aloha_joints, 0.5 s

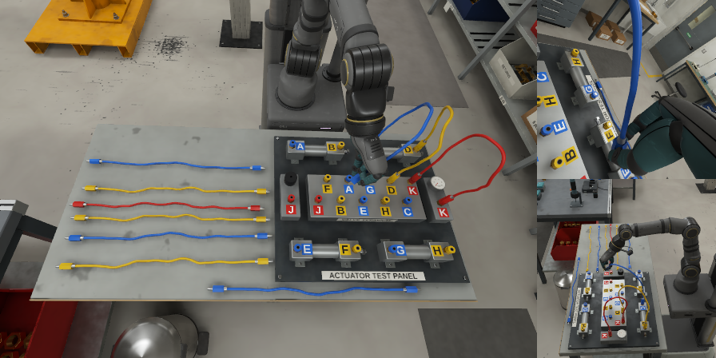R joints 9 5 15 90 10 50 -22, 520 76 1027, 1 -4 -100, 92 39 -1, 2, tips 13 28 105, 14 48 106, 6 38 53. Torso joints 429. Base. Camera 754 -136 1482, -44 5 -89, 0 100 5
[0.157, 0.085, 0.256, 1.571, 0.167, 0.876, -0.389, 0.03, 0.013, 0.028, 0.105, 0.014, 0.048, 0.106, 0.006, 0.038, 0.053, 0.429, 0.000, 0.000, 0.000]

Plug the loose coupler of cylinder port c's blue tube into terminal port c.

[0.119, 0.381, 0.383, 1.382, 0.499, 1.020, -0.608, 0.00, 0.017, 0.056, 0.092, 0.018, 0.022, 0.092, 0.006, 0.038, 0.053, 0.429, 0.000, 0.000, 0.000]
